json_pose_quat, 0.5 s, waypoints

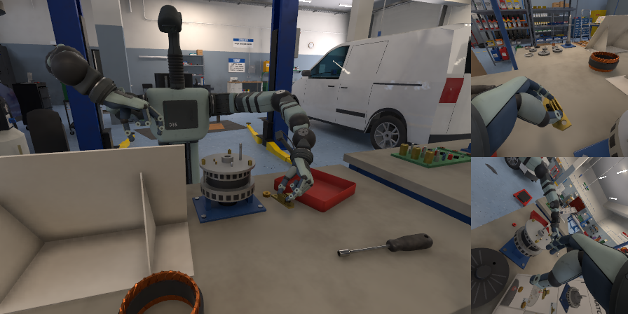R 559 -135 243, 2 21 -98, 9 97 21, 57, tips 13 5 105, 20 75 106, 5 74 106, -8 34 55. L 691 200 83, 8 -71 -70, -99 -11 0, 14, tips 11 -21 104, 12 -58 105, 5 -38 53, -8 -36 47. Base. Camera 1184 -106 384, -89 30 -33, 32 95 1
{"right": {"position": [0.559, -0.135, 0.243], "rotation": [0.006, 0.045, 0.993, 0.105], "gripper": 0.057, "thumb": [0.013, 0.005, 0.105], "index": [0.020, 0.075, 0.106], "middle": [0.005, 0.074, 0.106], "ring": [-0.008, 0.034, 0.055]}, "left": {"position": [0.691, 0.200, 0.083], "rotation": [0.258, 0.688, -0.614, 0.289], "gripper": 0.014, "thumb": [0.011, -0.021, 0.104], "index": [0.012, -0.058, 0.105], "middle": [0.005, -0.038, 0.053], "ring": [-0.008, -0.036, 0.047]}, "base": [0.000, 0.000, 0.000]}

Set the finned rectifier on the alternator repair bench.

{"left": {"position": [0.696, 0.204, 0.024], "rotation": [0.237, 0.724, -0.572, 0.303], "gripper": 0.000, "thumb": [0.012, -0.033, 0.101], "index": [0.014, -0.048, 0.102], "ring": [-0.008, -0.035, 0.047]}}
